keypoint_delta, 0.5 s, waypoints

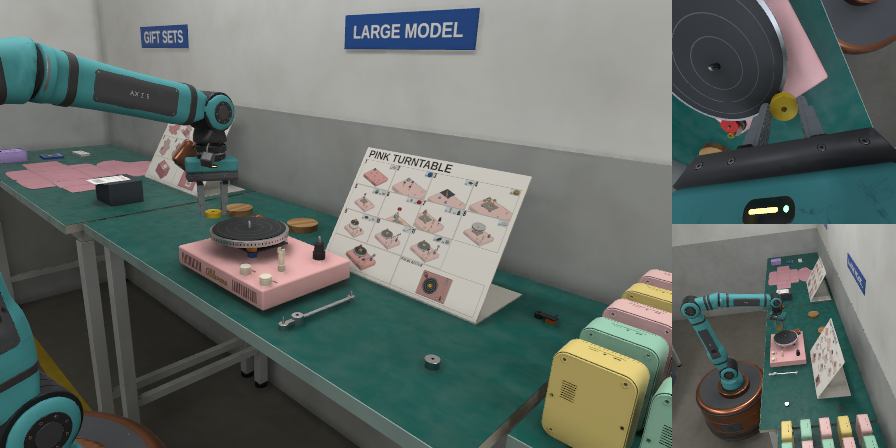R -272 330 1114, -1 100 0, -93 -1 -36, 37. Base. Camera 460, 1 30 95, 100 -3 0

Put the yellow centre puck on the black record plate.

R579469469467500473535501528 B500500500
